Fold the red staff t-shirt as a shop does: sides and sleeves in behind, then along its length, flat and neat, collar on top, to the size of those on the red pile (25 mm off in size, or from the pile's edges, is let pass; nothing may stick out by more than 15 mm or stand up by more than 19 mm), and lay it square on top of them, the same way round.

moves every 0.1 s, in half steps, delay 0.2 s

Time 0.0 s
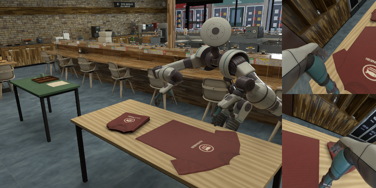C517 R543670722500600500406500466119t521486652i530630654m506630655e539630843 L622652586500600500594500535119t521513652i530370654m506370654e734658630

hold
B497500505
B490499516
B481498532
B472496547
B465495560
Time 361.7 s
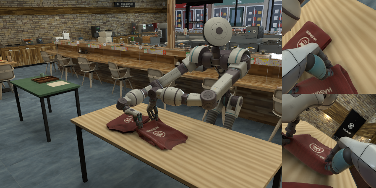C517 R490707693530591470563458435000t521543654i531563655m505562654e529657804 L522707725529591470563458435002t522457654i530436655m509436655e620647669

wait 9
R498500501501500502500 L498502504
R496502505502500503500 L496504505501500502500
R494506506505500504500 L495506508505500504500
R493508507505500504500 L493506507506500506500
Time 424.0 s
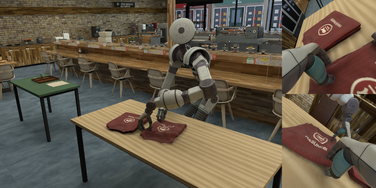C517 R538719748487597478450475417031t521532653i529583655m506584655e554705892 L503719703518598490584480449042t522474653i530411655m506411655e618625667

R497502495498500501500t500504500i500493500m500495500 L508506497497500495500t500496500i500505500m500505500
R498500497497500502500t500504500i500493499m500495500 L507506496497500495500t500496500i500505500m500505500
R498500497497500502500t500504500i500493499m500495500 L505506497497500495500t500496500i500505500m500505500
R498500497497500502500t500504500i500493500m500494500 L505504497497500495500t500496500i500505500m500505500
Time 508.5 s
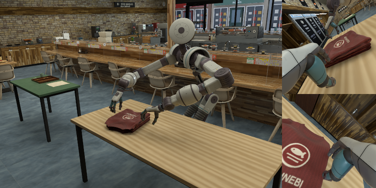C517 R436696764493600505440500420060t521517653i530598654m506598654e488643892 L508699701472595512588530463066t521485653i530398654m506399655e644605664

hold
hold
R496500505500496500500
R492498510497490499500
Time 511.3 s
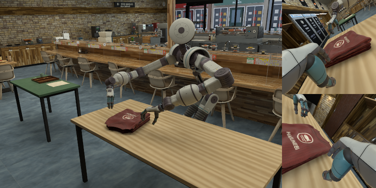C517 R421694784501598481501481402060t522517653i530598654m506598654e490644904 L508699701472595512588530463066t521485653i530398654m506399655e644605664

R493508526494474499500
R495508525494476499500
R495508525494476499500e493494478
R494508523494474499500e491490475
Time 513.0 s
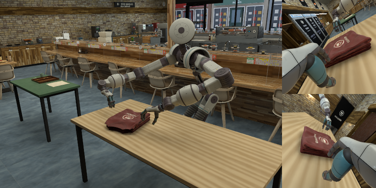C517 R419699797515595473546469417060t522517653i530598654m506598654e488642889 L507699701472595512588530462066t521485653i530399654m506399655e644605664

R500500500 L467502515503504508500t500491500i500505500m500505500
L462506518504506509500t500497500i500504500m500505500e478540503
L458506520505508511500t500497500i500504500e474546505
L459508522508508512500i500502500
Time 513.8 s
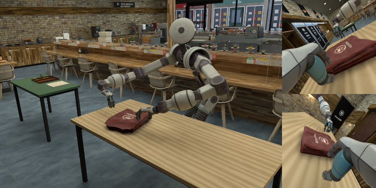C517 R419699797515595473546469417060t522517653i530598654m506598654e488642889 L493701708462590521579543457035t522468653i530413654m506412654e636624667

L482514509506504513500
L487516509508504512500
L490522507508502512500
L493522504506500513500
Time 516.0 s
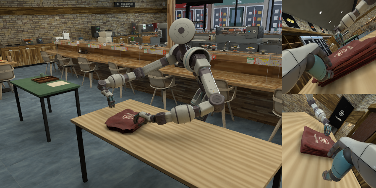C517 R419699797515595473546469417060t522517653i530598654m506598654e488642889 L485709713445576534565565461015t521460654i530426655m506425655e640660683

L495502503497500495500t503473490i499517494m500509496
L492500503496500493500t502481493i499513495m500507497
L492500503495500492500t501485494i499511496m500505498
L495500503495500492500t501487496i500510497m500504499
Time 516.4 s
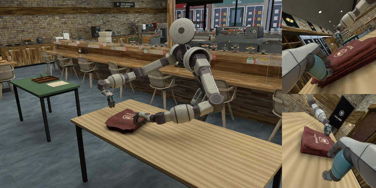C517 R419699797515595473546469417060t522517653i530598654m506598654e488642889 L484709714447578532567562460001t522451651i529430653m506429653e638657682

L497502502496500493500t501490497i500508497
Lt501492498i500507498m500503499
Lt500495498i500506498m500503499
Lt500497499i500504499m500502500
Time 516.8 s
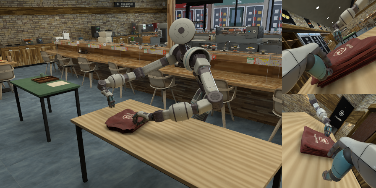C517 R419699797515595473546469417060t522517653i530598654m506598654e488642889 L483709714451582530570558458002t522451651i529430654m506429654e636653678

Lt500499500i500503499m500501500
Lt500500501i500501500
Lt499501501
hold
Lt499501500
hold
L500500500502500503500t499503500i500499500m500498500
L503500498504500507500t499510501i500490501m500490501
L505500497505500508500t500518501i500482501m500483501
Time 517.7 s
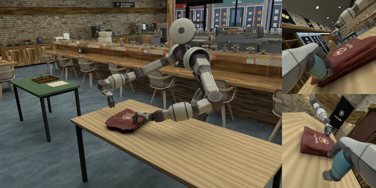C517 R419699797515595473546469417060t522517653i530598654m506598654e488642889 L483709714450581531569559458005t522455653i530429654m506429654e636654679

L505498497505500508500t500517500i500483500m500483500
L505498497505500508500
L505498497503500508500
L505498497502500506500t500502500
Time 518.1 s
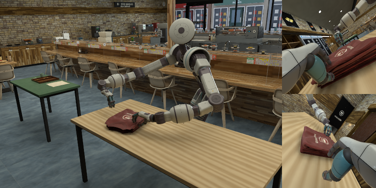C517 R419699797515595473546469417060t522517653i530598654m506598654e488642889 L484709713445576534565565461042t521473653i530411655m506410654e639660683

L505498497502500503500
L505498497504500502500
L505496497
L507496496
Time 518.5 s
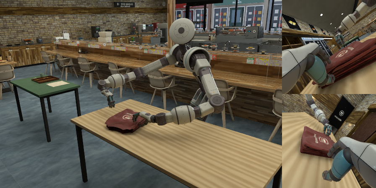C517 R419699797515595473546469417060t522517653i530598654m506598654e488642889 L485708713443574535563567462045t521475653i530410654m506409654e641662685

L507496496
L507498496
L505498497501500502500
L507496500e511508510
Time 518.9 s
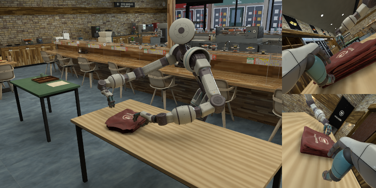C517 R419699797515595473546469417060t522517653i530598654m506598654e488642889 L487707712442574535563568462045t521475653i530410654m506409654e642662685

L509494506500500500500e513506508
L514494515498500497500e516496502
L519494519e519486492
L520492523498500497500e518480488
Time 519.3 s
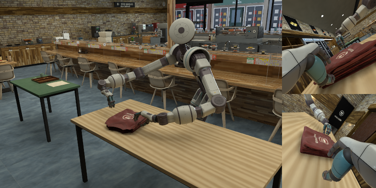C517 R419699797515595473546469417060t522517653i530598654m506598654e488642889 L489707713443574535564567462045t521475653i530410654m506409654e645663687

L519496526498500497500e517480489
L516496525
L516500525499500498500
L516502528
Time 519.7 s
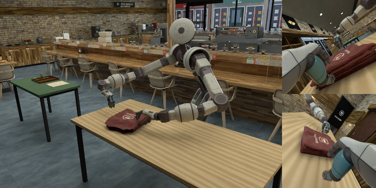C517 R419699797515595473546469417060t522517653i530598654m506598654e488642889 L493705718444576534565566461045t521475653i530410654m506409654e648659685

L513502527
L511502524
L508504519
L504502514
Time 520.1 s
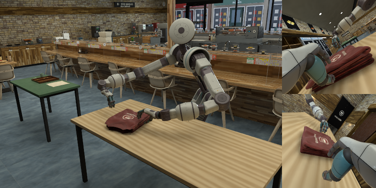C517 R419699797515595473546469417060t522517653i530598654m506598654e488642889 L496706723444576533565565461045t521475653i530410654m506409654e651658685

hold
hold
Lt500499500
L499502503498500497500t500497500i500503500m500503500
L498506508496500493500t501494499m500501500
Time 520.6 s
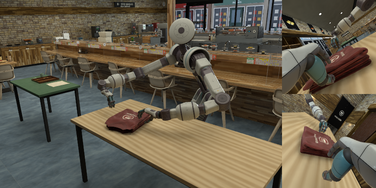C517 R419699797515595473546469417060t522517653i530598654m506598654e488642889 L496706725444576534565565461045t521475653i530410654m506409654e651658685

L500506512496500493500t500499500i500501500
L500508512496500493500t500498500i500501500m500501500
L500506512496500493500t500492499i500506499m500503500
L499504510496500493500t499500500i500501500m500500501
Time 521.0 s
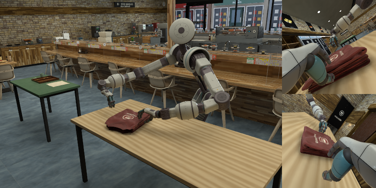C517 R419699797515595473546469417060t522517653i530598654m506598654e488642889 L496708727448580531568561459040t522472653i530412654m506411654e649653681

L502502506t500503500i500499500m500500501
L501502502t500505501
Lm500501500
hold
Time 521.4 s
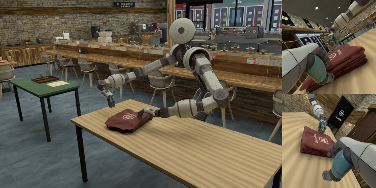C517 R419699797515595473546469417060t522517653i530598654m506598654e488642889 L496708729450582529570558458039t521471653i530413654m506412655e647649678

hold
L498500501t500498500m500502499
L497502502501500502500t500494500i500504501m500506500
L495502503t500491500i500507501m500509500
L497502502502500503500t500490500i500510500m500511500
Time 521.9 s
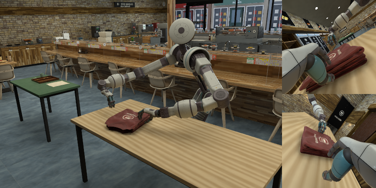C517 R419699797515595473546469417060t522517653i530598654m506598654e488642889 L496709729450581530570558458036t521470653i530414655m506415655e647650679

L496500501502500503500t500489500m500506500
L497504502502500503500t500496500i500507500m500506500
L495502503t500496500i500505500
L494504506t501490497i500508498m500505498e494504502
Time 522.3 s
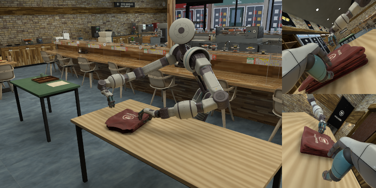C517 R419699797515595473546469417060t522517653i530598654m506598654e488642889 L495709729449580531569560459015t522459653i529423655m506424655e647654681

L493500504t502478493i500514495m500508497e490494495
L495502503499500498500t502480493i500513495m500508497e487490492
L493502504498500497500t501489496i500508497m500505498
L493502504499500496500t500492497i500506498m501503499
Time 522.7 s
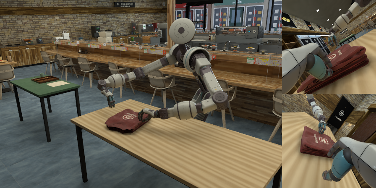C517 R419699797515595473546469417060t522517653i530598654m506598654e488642889 L494709730448580531568560459000t522451652i530430654m506430654e646653681

Lt500496499i500504499m501502500
L498502501499500498500t500498499i500502499m500501500
Lt499499500i500501500
Lt499500500
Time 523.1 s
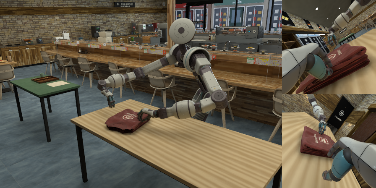C517 R419699797515595473546469417060t522517653i530598654m506598654e488642889 L493710731450581531570559458000t523451652i530430654m506431654e643651679

L500502500t499501500i499500500m500500501
Lt499501500
Li500499500
L500500500501500502500t500501501m500499500
L500500500502500503500t500506501i501495501m500494500
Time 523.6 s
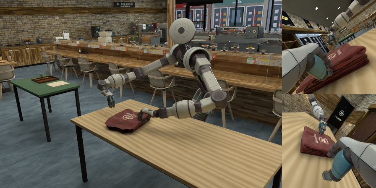C517 R419699797515595473546469417060t522517653i530598654m506598654e488642889 L493710731450581530570558458003t522453652i529430654m506431655e643651679

L503500498504500507500t500515501i500487501m500485500
L505498497504500507500t500519500i500482500m500481500
L507498496504500507500t500515500i500486500m500485500
L504496495504500507500i500492500
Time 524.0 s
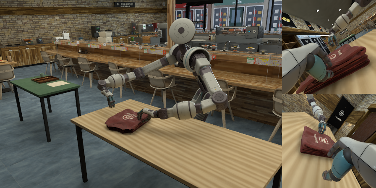C517 R419699797515595473546469417060t522517653i530598654m506598654e488642889 L494709730447578532567562460035t521469653i530414655m506414655e647656683

L505498497503500505500
L505496497502500503500
L505496497502500503500
L507498496
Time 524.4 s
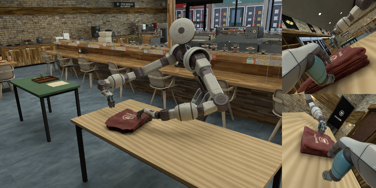C517 R419699797515595473546469417060t522517653i530598654m506598654e488642889 L495708730444576534565565461045t521474653i530409655m506409655e650661686

L507498496501500502500
L507496496
L508496497
L507496496
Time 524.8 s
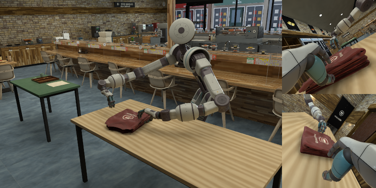C517 R419699797515595473546469417060t522517653i530598654m506598654e488642889 L496708729443575535564567462045t521475653i530409655m506409655e652662688

L504498495501500502500
L501498490
L497496485500500500500
L493494478
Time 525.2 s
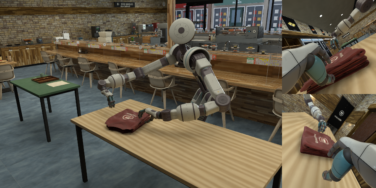C517 R419699797515595473546469417060t522517653i530598654m506598654e488642889 L497707727442574535563567462045t521475653i530409655m506409655e653662688

L490494470499500498500e488484486
L487494461
L484494453498500497500
L482496454498500497500
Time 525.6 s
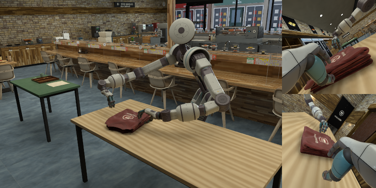C517 R419699797515595473546469417060t522517653i530598654m506598654e488642889 L495706720443575535564566461045t521475653i530409655m506409655e651660686

L479496454498500497500
L477500458498500497500
L474500457497500495500
L473502458496500493500e466482481
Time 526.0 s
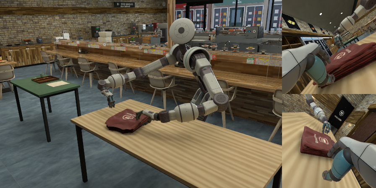C517 R419699797515595473546469417060t522517653i530598654m506598654e488642889 L491705712445576534565565460045t521475653i530409655m506409655e646658684

L472502456496498493500e466482481
L470504458497498495500e465488487
L469504460497500495500
L473504465495500496500
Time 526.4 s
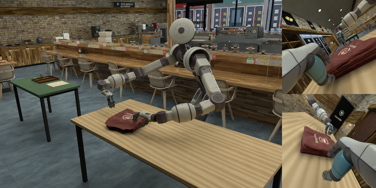C517 R419699797515595473546469417060t522517653i530598654m506598654e488642889 L485706702448580532568561459045t521475653i530409655m506409655e639656681

L477506472
L482506480498500497500
L486502485
hold
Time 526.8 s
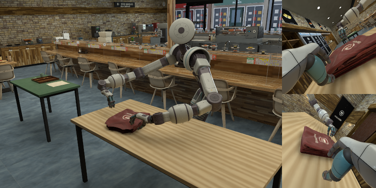C517 R419699797515595473546469417060t522517653i530598654m506598654e488642889 L480707696451581530570558458045t521475653i530409655m506409655e632656680

hold
hold
L496504501501500502500t500498500i500502500m500502500
L491508501502500503500t500494500i500505500m500505500
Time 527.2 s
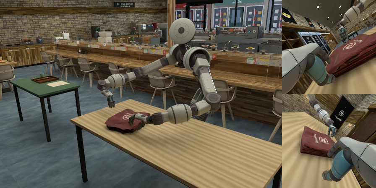C517 R419699797515595473546469417060t522517653i530598654m506598654e488642889 L479707695451582530570558458045t521474653i530409655m506409655e631656680

L486508504t500491500i500509500m500509500
L484506508t500489500i500510500m500510500
L487502509t500497499i500503499m500501499
L492502505t501486496i500510497m500505498
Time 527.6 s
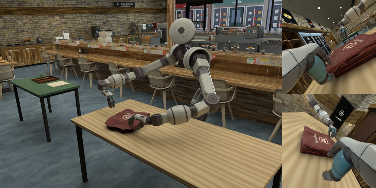C517 R419699797515595473546469417060t522517653i530598654m506598654e488642889 L477709696450581531569559458028t521466653i530418655m506418655e629659682

L493498504501500502500t500501500i500503500m500503500
L493500504t500501501i500501501
L493500504t500501501i500499501m500500501
L491500504t501484496i500509497m500505498
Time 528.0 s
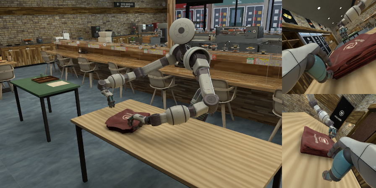C517 R419699797515595473546469417060t522517653i530598654m506598654e488642889 L475709697449580531569560458020t522462653i530423654m506421654e627660683

L492500505t500500501i500500501m500501500
L492500505t500497500i500502500m500502500
L492500505t501493498i500506498m500504499
L491500504499498498500t501490497e493490493
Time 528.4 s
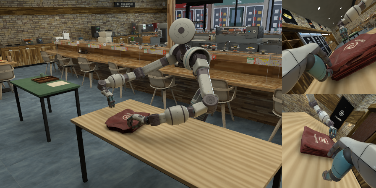C517 R419699797515595473546469417060t522517653i530598654m506598654e488642889 L473709698449580531569560458012t522457652i530425654m506423654e626661683

L492500505t500497499i500503499m500503499
L492498505499500498500t499502501i500499501m500500501
Lt499504501i500498501m500499501
Lt500504501
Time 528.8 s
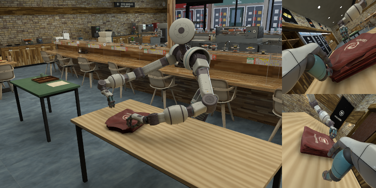C517 R419699797515595473546469417060t522517653i530598654m506598654e488642889 L471709700450581531570559459003t522452651i530430653m506427653e624659682

Li500499501
Lt500503501
Li500499501
Lm500500501
Lt500501501
